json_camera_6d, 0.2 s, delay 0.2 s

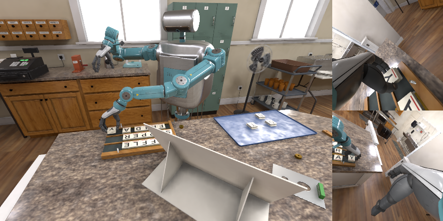R -389 -269 974, 0 88 48, -58 39 -72, 96, tips 15 -12 123, 21 106 124, 4 106 125. L -300 101 842, 2 93 37, 99 -8 15, 39, tips 16 -19 124, 21 -73 125, 4 -74 125. Base. Camera 542, -1 -88 -48
{"right": {"position": [-0.389, -0.269, 0.974], "rotation": [0.815, 0.274, -0.511, -0.580, 0.390, -0.715], "gripper": 0.096, "thumb": [0.015, -0.012, 0.123], "index": [0.021, 0.106, 0.124], "middle": [0.004, 0.106, 0.125]}, "left": {"position": [-0.300, 0.101, 0.842], "rotation": [-0.166, -0.364, 0.916, 0.986, -0.077, 0.148], "gripper": 0.039, "thumb": [0.016, -0.019, 0.124], "index": [0.021, -0.073, 0.125], "middle": [0.004, -0.074, 0.125]}, "base": [0.000, 0.000, 0.000]}

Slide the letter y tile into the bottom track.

{"right": {"position": [-0.389, -0.269, 0.973], "rotation": [0.815, 0.273, -0.511, -0.579, 0.390, -0.716], "gripper": 0.096, "thumb": [0.015, -0.012, 0.123], "index": [0.021, 0.106, 0.124], "middle": [0.004, 0.106, 0.125]}, "left": {"position": [-0.299, 0.110, 0.854], "rotation": [-0.163, -0.371, 0.914, 0.986, -0.077, 0.145], "gripper": 0.024, "thumb": [0.016, -0.031, 0.122], "index": [0.020, -0.066, 0.124], "middle": [0.005, -0.069, 0.124]}, "base": [0.000, 0.000, 0.000]}
